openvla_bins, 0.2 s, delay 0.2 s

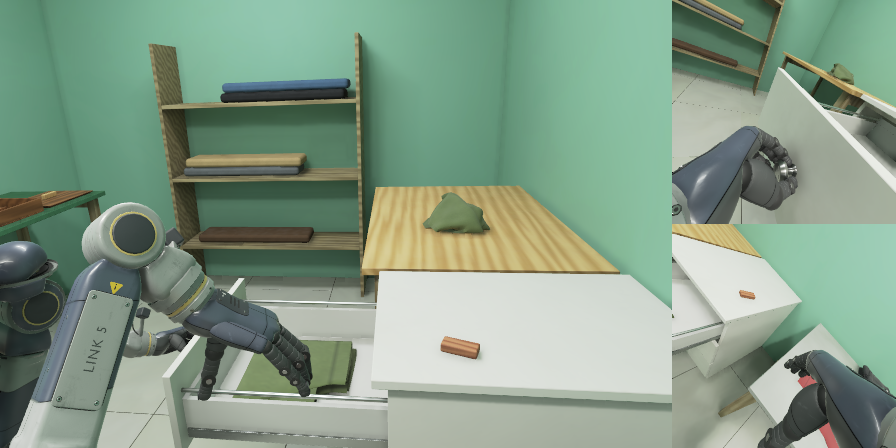R -103 198 559, 4 95 30, 98 -10 18, 96, tips 15 -12 123, 21 106 124, 4 106 125, -13 107 122, -28 104 102. L -347 340 1198, 88 48 4, -12 30 -95, 18, tips 17 -32 123, 21 -61 124, 4 -68 126, -12 -60 122, -28 -61 109. Base. Camera 747, -4 -95 -30

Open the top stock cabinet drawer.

128 128 128 128 128 128 255 128 128 128 128 128 128 128 128 128 128 128 128 128 128 128 124 128 129 128 128 128 10 128 128 128 128 128 128 128 128 128 128 128 128 128 128 128 128 128 128
